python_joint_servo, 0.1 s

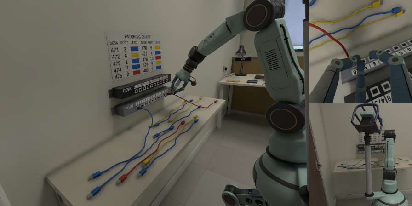R joints 21 4 104 39 43 -90, 515 -95 152, 48 21 -85, 59 65 49, 15, tips 0 -8 147, 26 15 147, -7 5 147. Torso joints 125. Base. Camera 43 728 413, 57 -75 -33, -80 -59 -6
arm.servo_j([0.373, 0.067, 1.823, 0.681, 0.749, -1.565])
arm.gripper.move(0.015)
arm.move_thumb(0.000, -0.008, 0.147)
arm.move_index(0.026, 0.015, 0.147)
arm.move_middle(-0.007, 0.005, 0.147)
torso.move(0.125)
base.move(0.000, 0.000, 0.000)

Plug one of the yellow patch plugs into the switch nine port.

arm.servo_j([0.370, 0.085, 1.796, 0.687, 0.831, -1.701])
arm.move_thumb(0.000, -0.007, 0.147)
arm.move_middle(-0.007, 0.004, 0.146)
